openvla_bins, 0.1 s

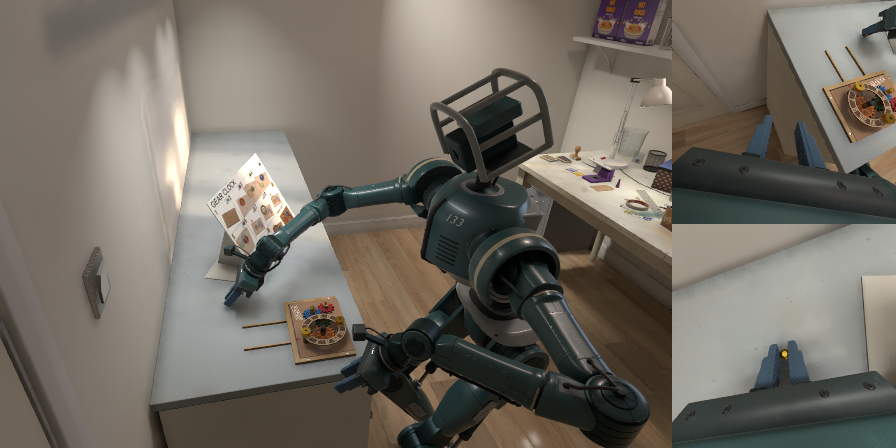R -305 216 1278, -61 71 34, -10 -50 86, 13. L 17 317 914, -65 53 54, 31 -46 83, 32. Base. Camera 836, 2 -87 -49

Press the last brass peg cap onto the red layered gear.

130 119 123 128 128 128 0 128 128 128 128 128 128 74 128 128 128
